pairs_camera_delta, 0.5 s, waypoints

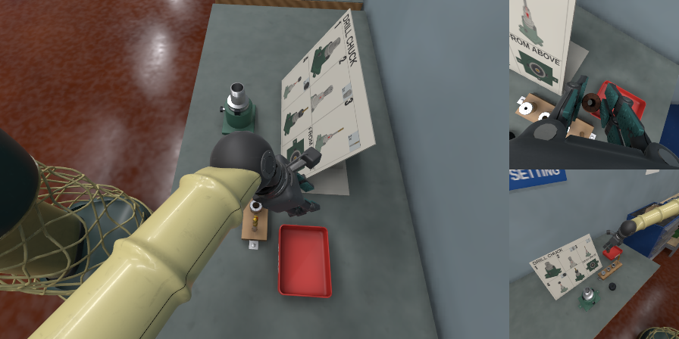R 100 60 529, 50 30 81, 18 88 -43, 32. Camera 668, 1 -45 -89

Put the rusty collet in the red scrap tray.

position x=+34 y=+94 z=+8 rotation rx=-0.5 ry=+3.1 rz=+5.4 grip=-32
